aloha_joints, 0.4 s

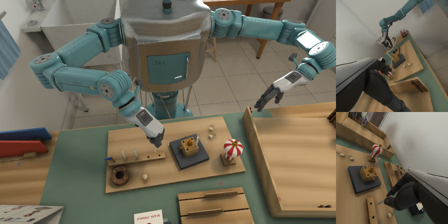R joints 107 43 -81 102 80 -62 21, 598 -116 123, 4 4 -100, 75 66 5, 0, tips 15 37 124, 16 53 126, 7 44 68. L joints 82 77 -54 99 127 -69 -52, 509 313 133, 8 -24 -97, -33 91 -26, 96, tips 15 12 123, 21 -106 124, 4 -106 125. Torso joints 158. Base. Camera 942 -124 668, -64 10 -76, 16 99 -1
[1.429, 1.340, -0.941, 1.732, 2.213, -1.210, -0.915, 1.00, 0.015, 0.012, 0.123, 0.021, -0.106, 0.124, 0.004, -0.106, 0.125, 1.868, 0.749, -1.406, 1.779, 1.397, -1.076, 0.359, 0.00, 0.015, 0.037, 0.124, 0.016, 0.053, 0.126, 0.007, 0.044, 0.068, 0.158, 0.000, 0.000, 0.000]

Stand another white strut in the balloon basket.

[1.427, 1.340, -0.942, 1.733, 2.213, -1.209, -0.916, 1.00, 0.015, 0.012, 0.123, 0.021, -0.106, 0.124, 0.004, -0.106, 0.125, 1.967, 0.474, -1.454, 1.669, 1.265, -1.169, 0.695, 0.00, 0.016, 0.045, 0.122, 0.018, 0.045, 0.123, 0.007, 0.044, 0.065, 0.159, 0.000, 0.000, 0.000]
